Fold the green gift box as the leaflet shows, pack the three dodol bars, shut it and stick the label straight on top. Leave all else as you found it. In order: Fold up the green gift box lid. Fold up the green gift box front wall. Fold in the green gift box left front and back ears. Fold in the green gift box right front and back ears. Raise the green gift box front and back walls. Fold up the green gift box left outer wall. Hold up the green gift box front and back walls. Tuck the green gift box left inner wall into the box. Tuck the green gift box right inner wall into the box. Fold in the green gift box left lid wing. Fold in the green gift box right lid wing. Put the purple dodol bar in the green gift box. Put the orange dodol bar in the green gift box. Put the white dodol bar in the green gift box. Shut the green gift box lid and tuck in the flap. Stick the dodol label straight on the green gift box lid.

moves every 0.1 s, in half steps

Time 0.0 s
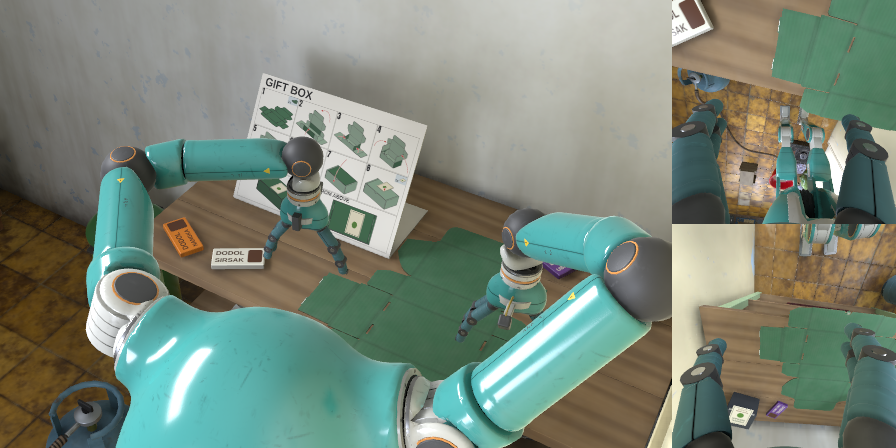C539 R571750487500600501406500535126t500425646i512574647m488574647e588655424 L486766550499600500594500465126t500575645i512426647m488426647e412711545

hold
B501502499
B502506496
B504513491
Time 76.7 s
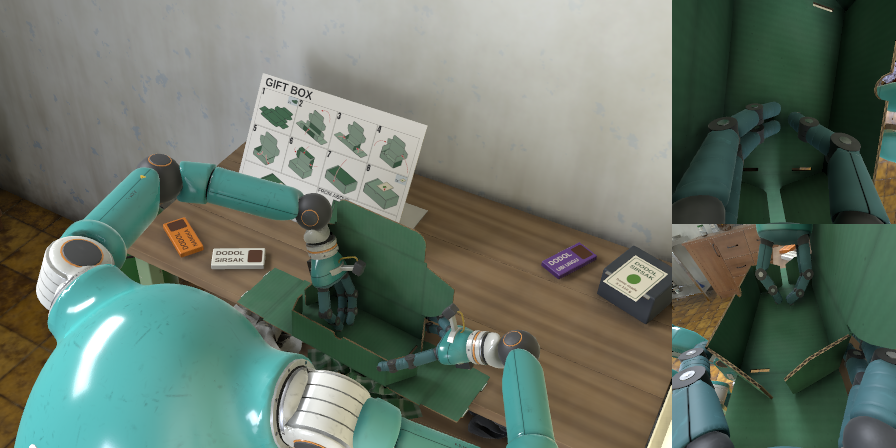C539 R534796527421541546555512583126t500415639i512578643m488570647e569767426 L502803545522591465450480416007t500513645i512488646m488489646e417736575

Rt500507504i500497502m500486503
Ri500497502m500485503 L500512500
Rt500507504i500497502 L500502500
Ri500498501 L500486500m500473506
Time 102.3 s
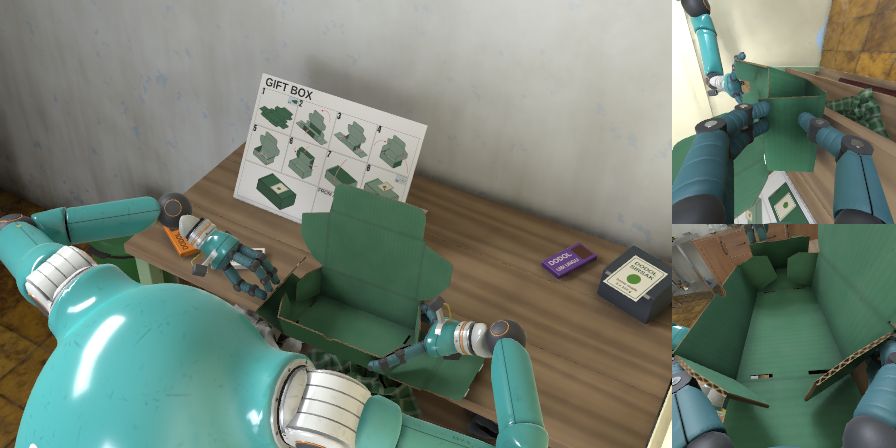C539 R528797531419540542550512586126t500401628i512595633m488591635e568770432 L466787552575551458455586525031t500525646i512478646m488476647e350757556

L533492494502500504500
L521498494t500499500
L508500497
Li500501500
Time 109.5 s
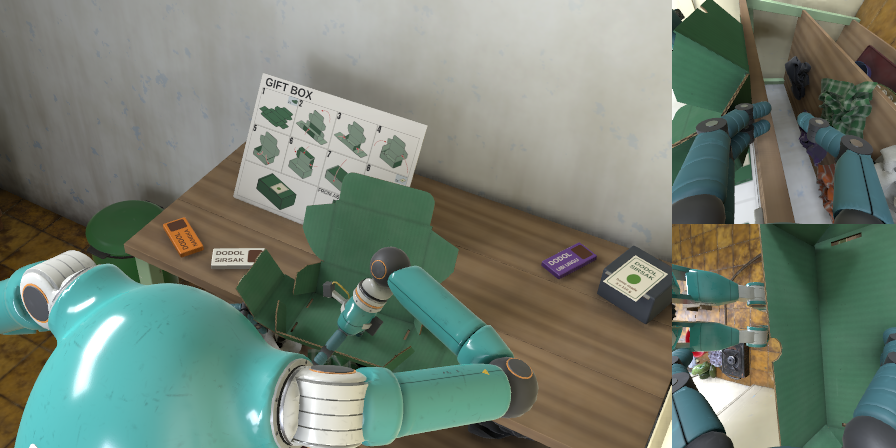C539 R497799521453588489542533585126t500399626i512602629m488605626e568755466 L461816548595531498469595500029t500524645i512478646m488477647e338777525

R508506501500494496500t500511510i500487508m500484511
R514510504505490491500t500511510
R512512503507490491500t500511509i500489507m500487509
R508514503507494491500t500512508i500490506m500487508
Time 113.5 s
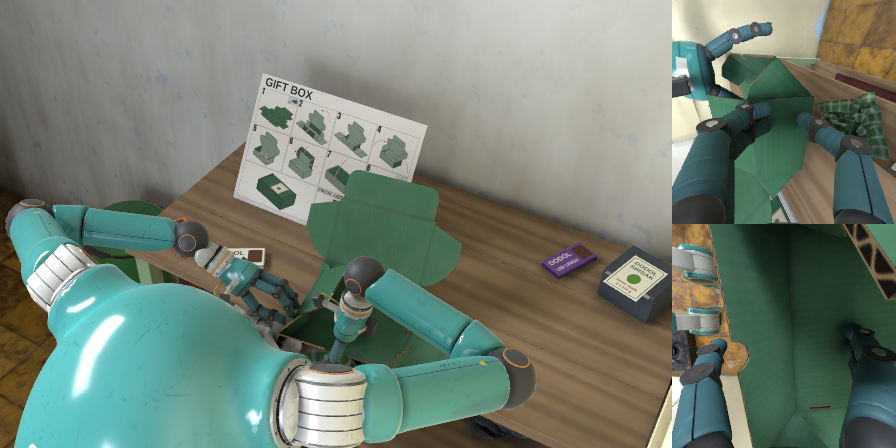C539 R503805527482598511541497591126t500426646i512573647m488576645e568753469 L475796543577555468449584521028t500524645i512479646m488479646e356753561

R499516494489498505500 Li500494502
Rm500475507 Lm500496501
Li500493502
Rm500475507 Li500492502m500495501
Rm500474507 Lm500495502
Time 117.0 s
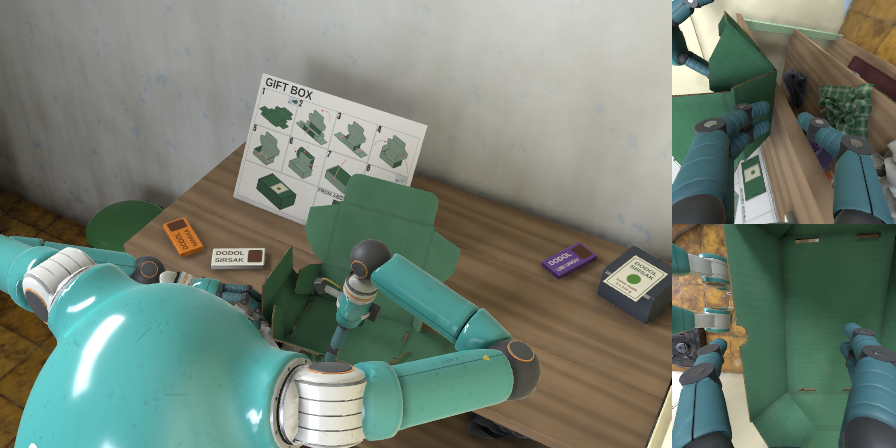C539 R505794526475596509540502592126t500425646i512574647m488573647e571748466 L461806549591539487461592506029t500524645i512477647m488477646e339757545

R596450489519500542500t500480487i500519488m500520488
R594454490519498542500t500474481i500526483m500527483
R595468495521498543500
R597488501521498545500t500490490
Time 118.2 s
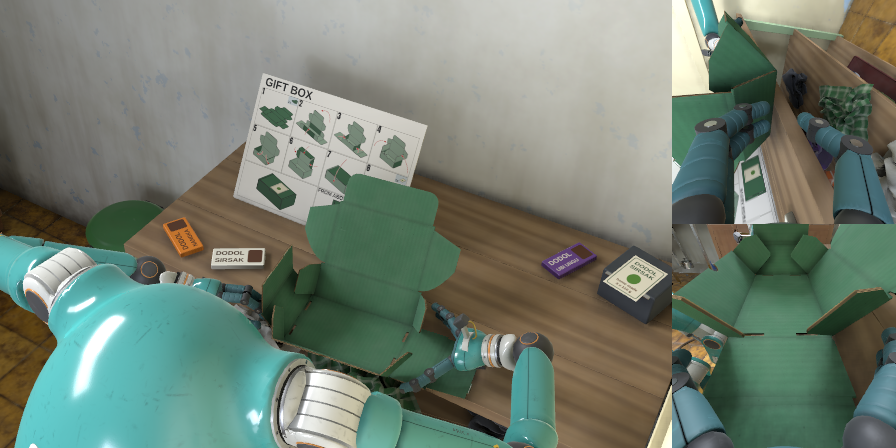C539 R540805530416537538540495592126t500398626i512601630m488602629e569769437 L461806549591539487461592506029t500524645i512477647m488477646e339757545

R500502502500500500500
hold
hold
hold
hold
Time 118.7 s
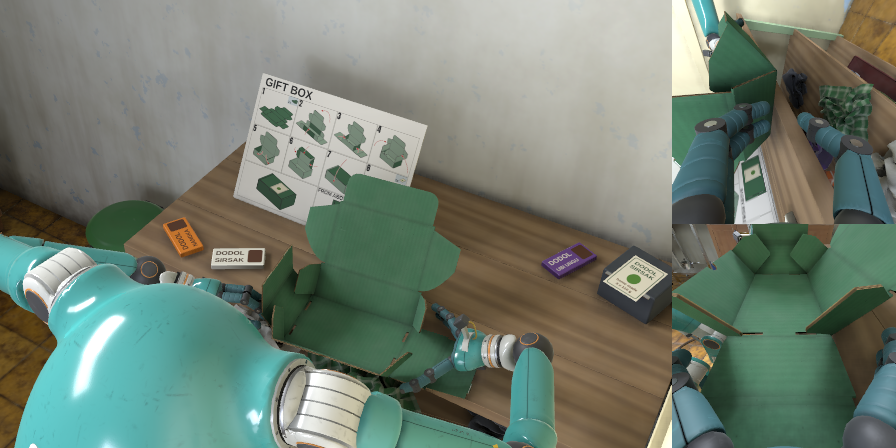C539 R540805530416537538540495592126t500398626i512601630m488602629e569769437 L461806549591539487461592506029t500524645i512477647m488477646e339757545

L476468519504502517500
L454434535510506533500
L460414534513510542500
L481406524511510542500
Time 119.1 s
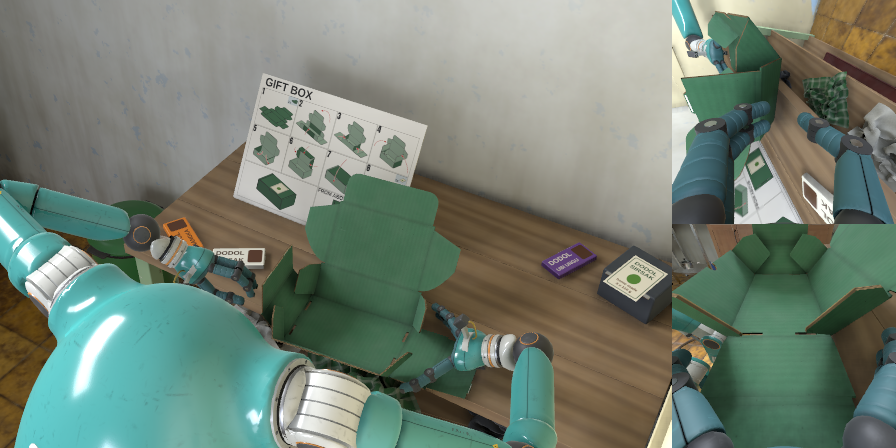C539 R540805530416537538540495592126t500398626i512601630m488602629e569769437 L453792555578561486441579515029t500524645i512477647m488477646e339730553

R500500498 L508398515510508537500
L532402504508506535500
L553410496508504535500
L570422488510506535500
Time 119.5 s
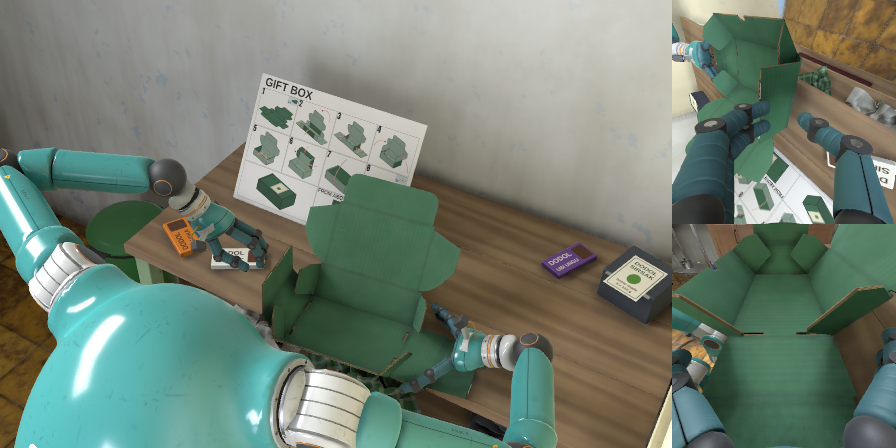C539 R540805530416538538540495592126t500398626i512601630m488602629e569769437 L461772556558581489423559524029t500524645i512477647m488477646e349724561

L585444479510506535500
L594466472510506537500
R500500500 L598496471512508538500
L596522472512508538500
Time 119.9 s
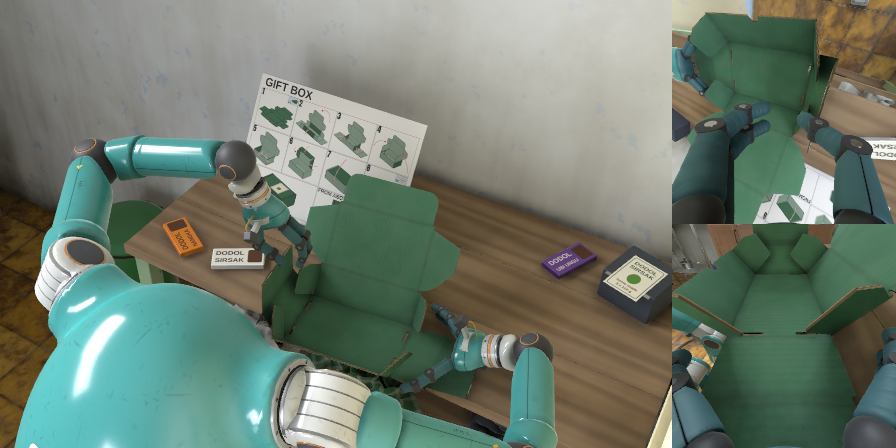C539 R540805530416537538540495592126t500398626i512601630m488602629e569769437 L480768551533594494411533533029t500524645i512477647m488477646e387729577

L587548476510506533500
L579564481509506529500
L566578485507506525500
L558582486508504521500
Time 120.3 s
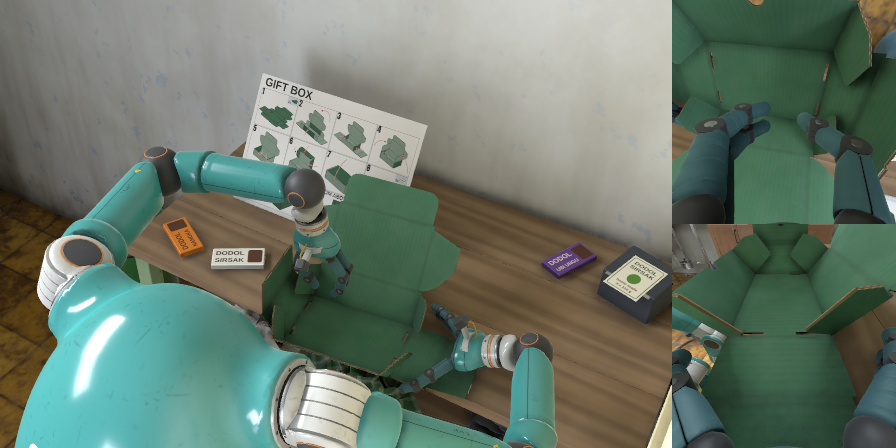C539 R540805530416537538540495592126t500398626i512601630m488602629e569769437 L496783547511599500408511538029t500524645i512477647m488477646e418732575

L547578489506502517500
L539568490505502513500
R492500503 L529554493503502508500
R485502506 L519542494502502504500
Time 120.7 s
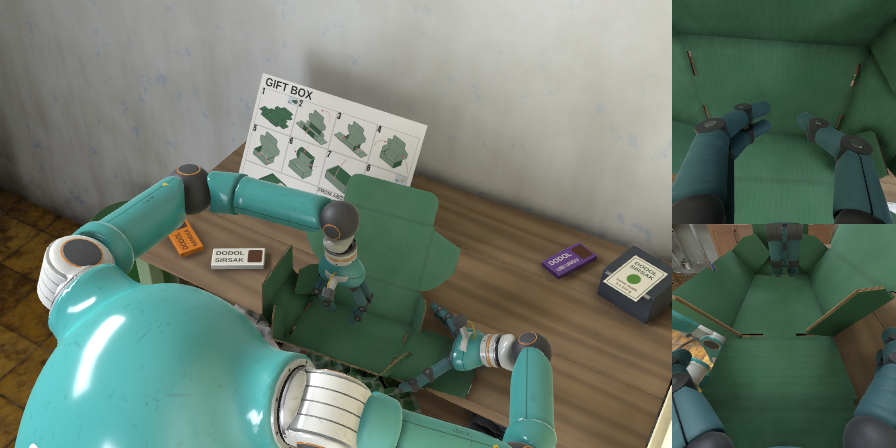C539 R539805531416537539540495592126t500398626i512601630m488602629e568769437 L504796545502600503408501539029t500524645i512477647m488477646e432738569

R481504508 L510540497502502502500
R481504508 L504542500
R483502508 L500536500
R483502506 L498528500
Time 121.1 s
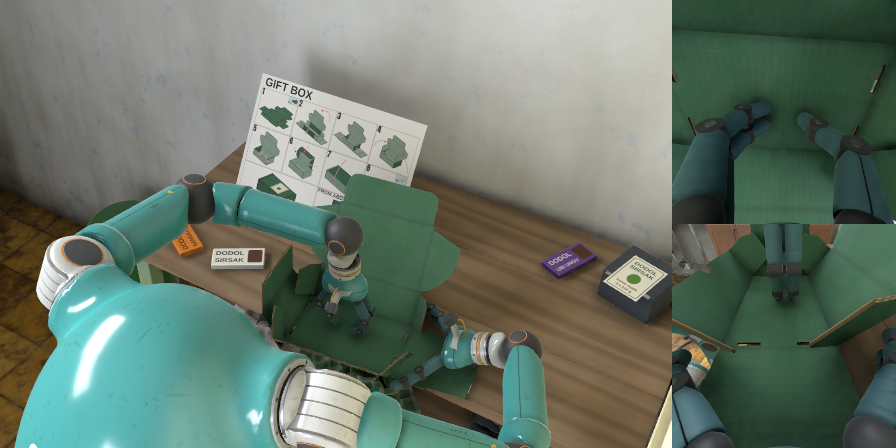C539 R535805533416538539540495592126t500398626i512601630m488602629e568771438 L505804545501600503408500540029t500524645i512477646m488477646e434743567

L500514500e498500500
R496502502
hold
hold
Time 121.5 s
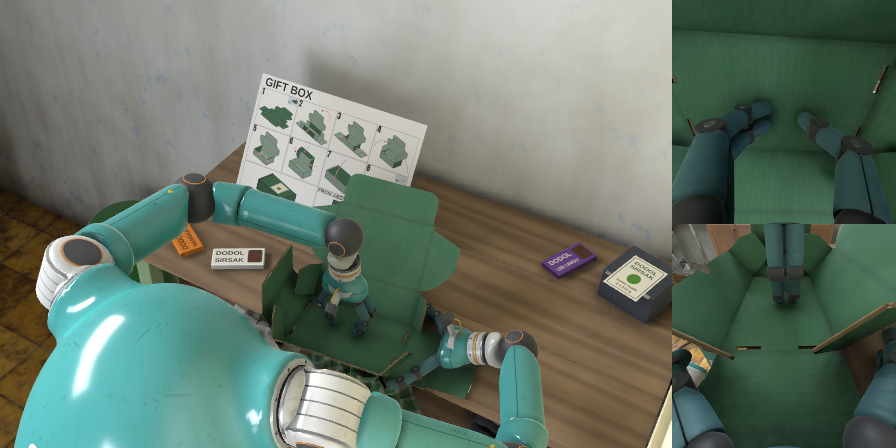C539 R534806533416537538540495592126t500398626i512601630m488602629e567771438 L505805545501600503408500540029t500524645i512477646m488477646e434742567

hold
Li500499501
R502498500
R504498502
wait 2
R500500500
hold
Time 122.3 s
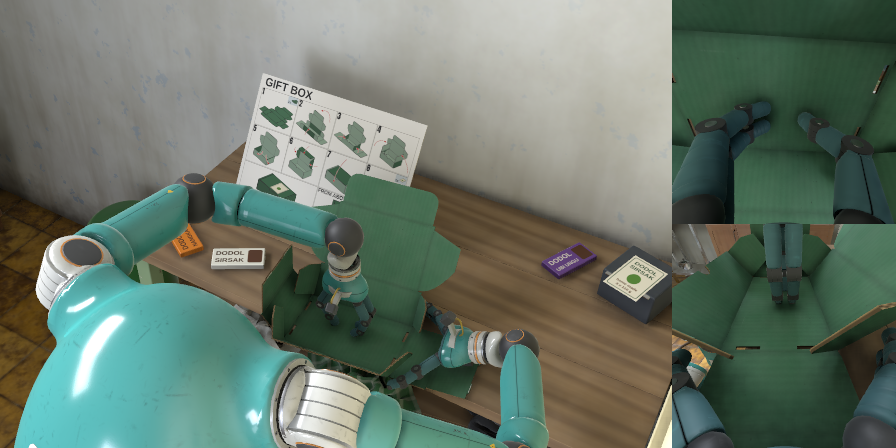C539 R534805533416537538540495592126t500398626i512601630m488602629e567771438 L505804545501600503408500540030t500524645i512478646m488477646e434742567

R496500504 L498510502
R487500509 L498514502
R481500512 L498516502
R479502512 Lt500500501i500498502
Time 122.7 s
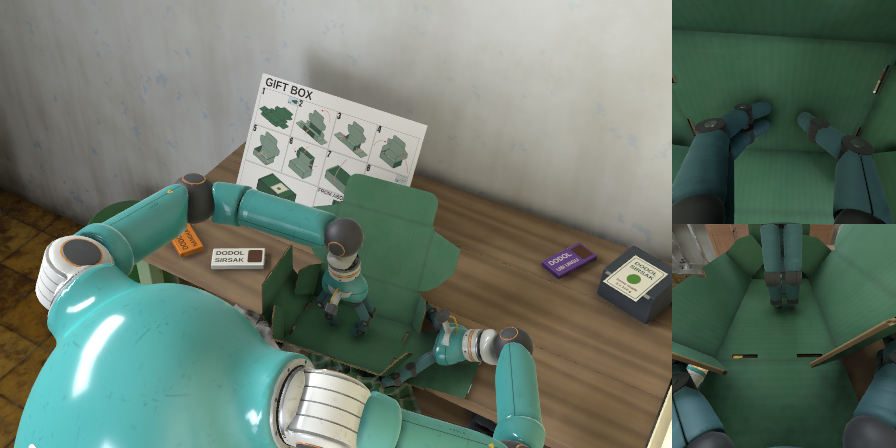C539 R531805535416537539540495592126t500398626i512601629m488602629e567771439 L505805545501600503408500540030t500524645i512477646m488477646e434742567

R483502508i500501499
R491500505
Ri500502499
hold
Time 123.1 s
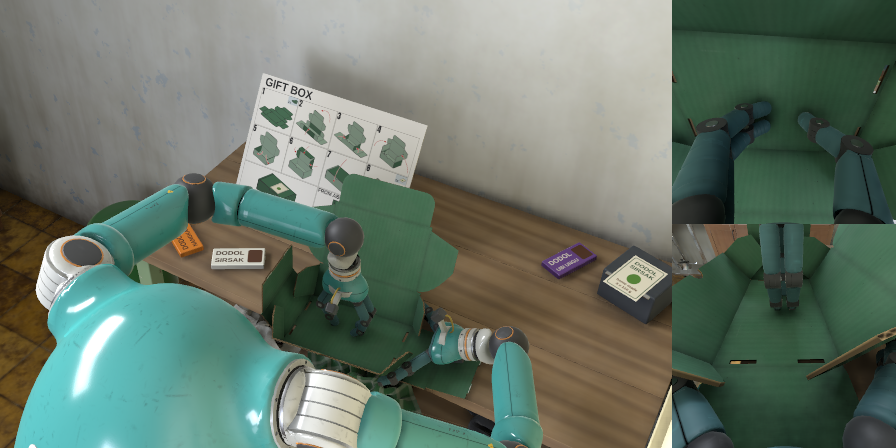C539 R530806535416537539540495592126t500398625i512604628m488602629e566772439 L505804545501600503408500540030t500525646i512478647m488477646e434742567

Lt500499500
R498496502498500498500i500498501m500490506 Li500497501
R498494500494500495500m500487508
R498488498490500497500m500487508 L498516502i500496501
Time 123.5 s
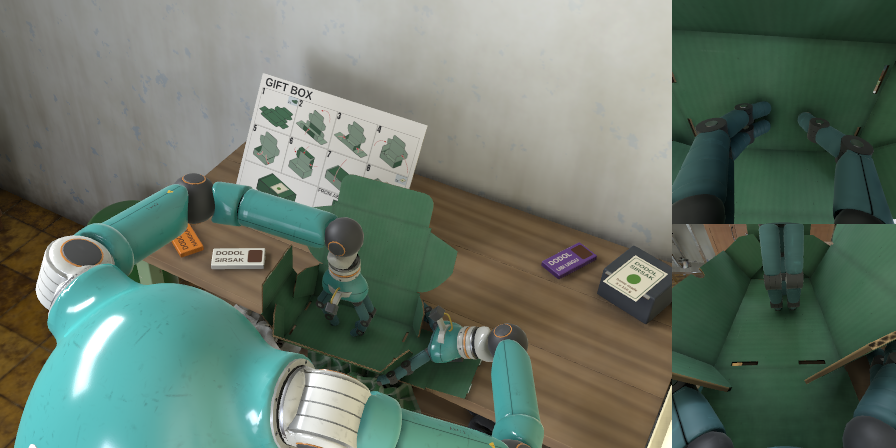C539 R530805535417540538540497592126t500398625i512602629m488593635e567771439 L505804545501600503408500540029t500524645i512478646m488477646e434742567

R498484496490498501500m500489507
R499480494490498503500i500501499m500488508 Li500496502
R501480494487500505500t500502502i500499501m500499500
R502480496489500505500t500505504i500497503m500501499
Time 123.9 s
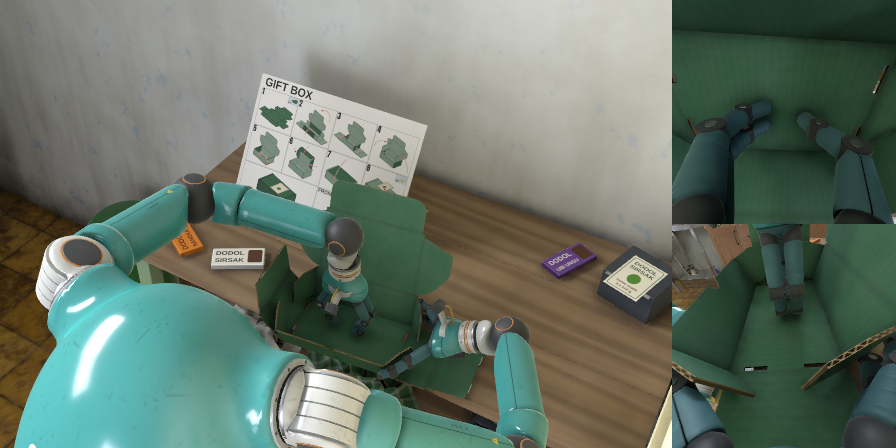C539 R529801533415540535540506592126t500399626i512601630m488586639e569768439 L505804545501600503408500540029t500524645i512477646m488477646e434742567

R502482496492498503500i500496503m500500499
R504486498492500501500t500505504i500495504m500495502
R504486500494500501500t500504503i500495503m500492504
R504488500496500502500t500504503i500495503m500492504
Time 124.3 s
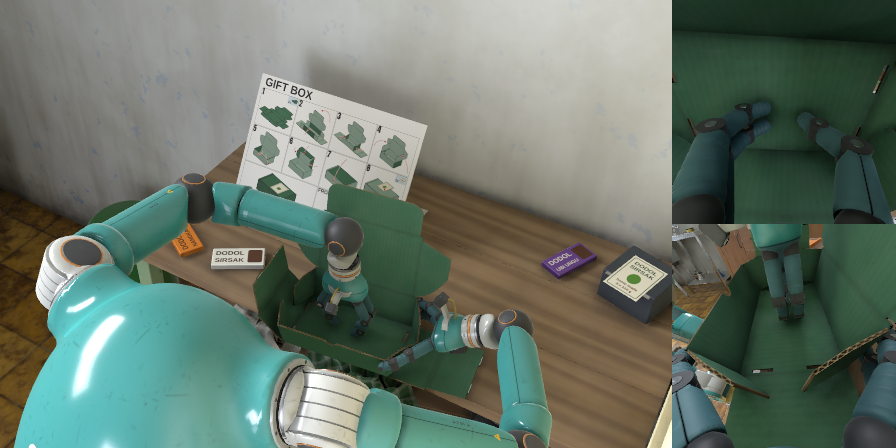C539 R530798533415541532539511591126t500403630i512595634m488585639e570766440 L505804545501600503408500540029t500524645i512477646m488477646e434742567

R504490500496500502500i500496502m500492504 Lt500499501
R502492500498500502500t500503502i500496502m500492504
R502496500m500492504
Ri500497501m500492504 Li500496502
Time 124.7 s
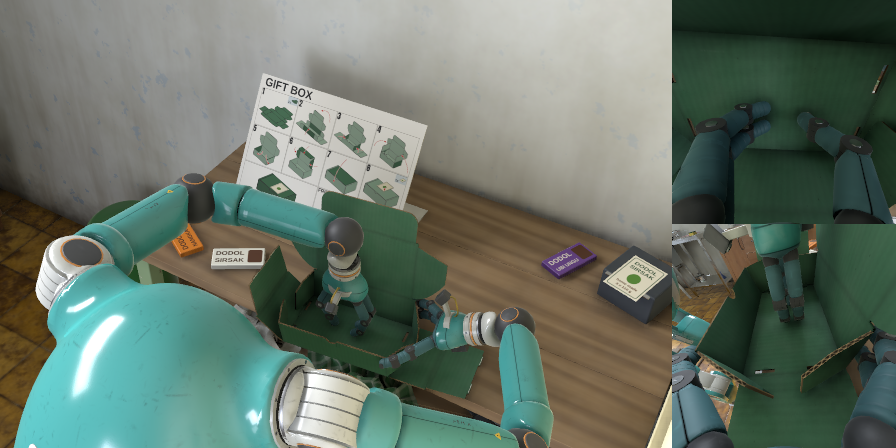C539 R531797533414540532539512591126t500405631i512591636m488582641e570766440 L505804545501600503408500540029t500524646i512477647m488477646e434742567

Rt500503503i500496502m500491505
Li500495502
hold
Rt500504503i500497502m500490505
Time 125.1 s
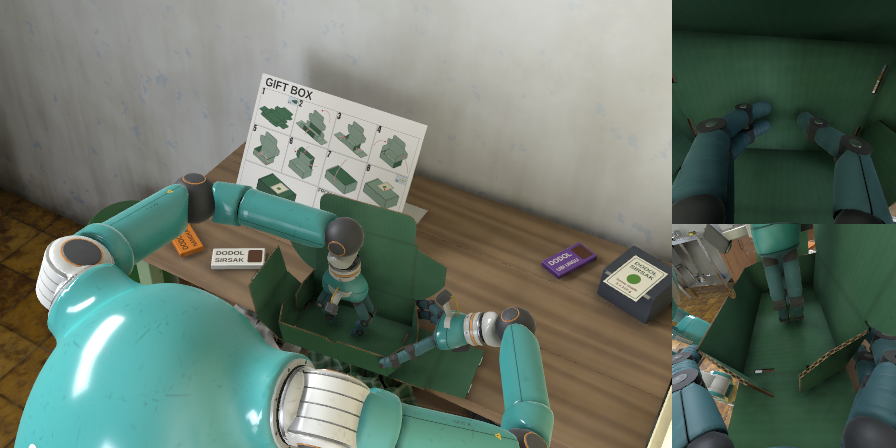C539 R531796533414540532539512591126t500406633i512588638m488581642e570766440 L505804545501600503408500540029t500524646i512477647m488477646e434742567

Rm500489505
Ri500497502
Rt500504503i500497501m500489504 Lt500500499
Rt500505503m500490504
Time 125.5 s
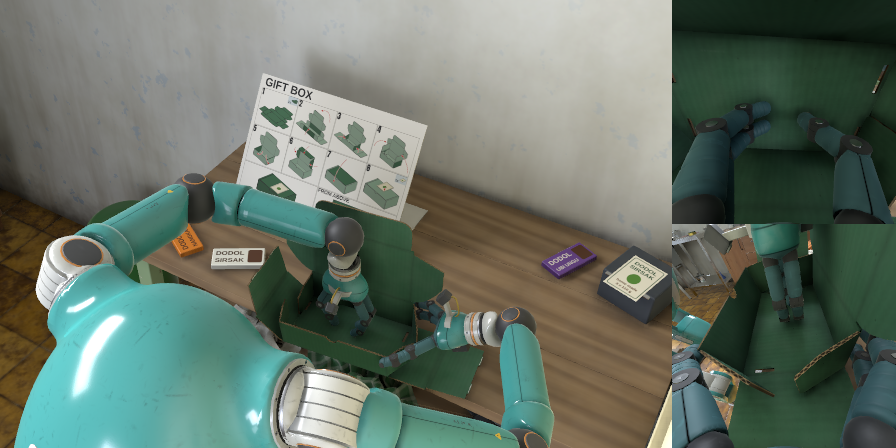C539 R531796533414540532539512591126t500407634i512584640m488578644e570765440 L505804545501600503408500540029t500524646i512478647m488477646e434742567

Ri500498501m500490504
Lt500499500i500494502
Rm500490504
hold
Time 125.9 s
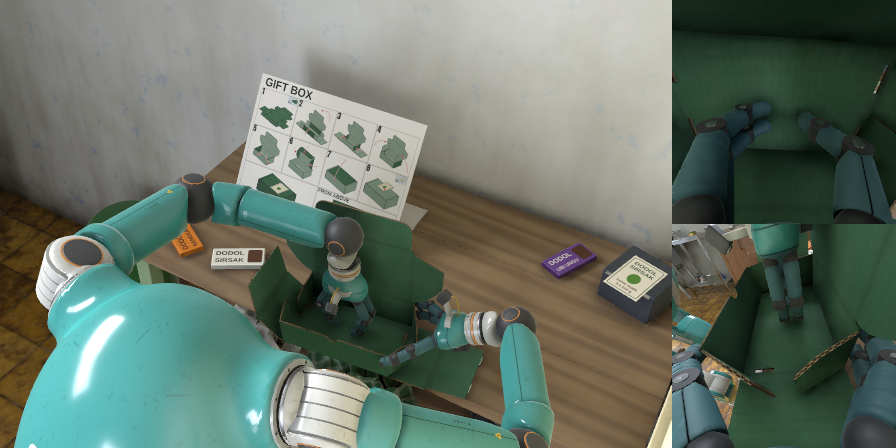C539 R531796533414540532539512591126t500409635i512583640m488578644e570765440 L505805545502600503408500540030t500525645i512478646m488477646e433743567

R496502504m500489504
Li500493502
R498504504 Lt500499501
R498504504
